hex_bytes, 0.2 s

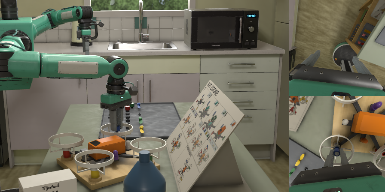R -99 456 1402, -1 100 0, -61 0 -79, 21. L -318 317 2282, 0 100 0, 25 0 -97, 110. Base. Camera 1341, 0 24 97, 100 1 0

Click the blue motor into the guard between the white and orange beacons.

7FE806882800800800EBF800800800800800800000800800800
